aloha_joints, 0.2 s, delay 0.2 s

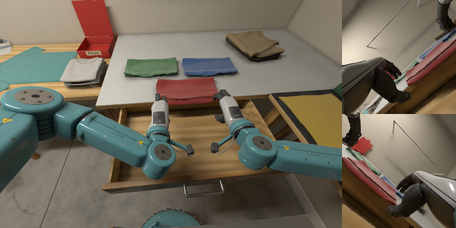R joints 43 59 -71 138 -31 -74 89, 493 -210 893, 67 0 -74, 74 0 67, 52, tips 15 14 124, 22 80 125, 4 81 125. L joints 87 9 -114 118 -6 -111 112, 494 -3 893, 67 0 -74, -74 0 -67, 52, tips 15 -14 124, 21 -80 125, 4 -81 125. Torso joints 242. Base. Head -5 52. Camera 171 -7 1288, 61 -5 -79, -9 -100 0
[1.520, 0.157, -1.998, 2.064, -0.112, -1.938, 1.956, 0.54, 0.015, -0.014, 0.124, 0.021, -0.080, 0.125, 0.004, -0.081, 0.125, 0.754, 1.036, -1.245, 2.408, -0.540, -1.297, 1.545, 0.54, 0.015, 0.014, 0.124, 0.022, 0.080, 0.125, 0.004, 0.081, 0.125, 0.242, 0.000, 0.000, 0.000, -0.089, 0.909]

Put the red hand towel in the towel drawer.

[1.520, 0.156, -1.999, 2.068, -0.113, -1.942, 1.956, 0.54, 0.015, -0.013, 0.124, 0.021, -0.080, 0.125, 0.004, -0.081, 0.125, 0.753, 1.037, -1.246, 2.412, -0.542, -1.300, 1.545, 0.54, 0.015, 0.013, 0.124, 0.022, 0.080, 0.125, 0.004, 0.081, 0.125, 0.242, 0.029, -0.025, 0.000, -0.088, 0.909]
